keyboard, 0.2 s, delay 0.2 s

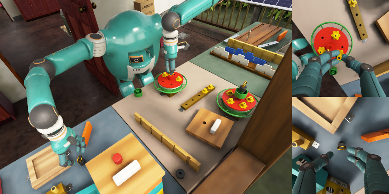R -325 583 297, 1 100 -2, 24 2 97, 34, tips 0 -26 146, 12 25 146, -12 25 146. L 71 497 671, 1 100 1, 13 0 -99, 3, tips 0 10 145, 12 -10 146, -12 -10 146. Base. Camera 654, -7 70 71, 99 10 0

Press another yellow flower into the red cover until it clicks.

L> a11 f21 w4 x3
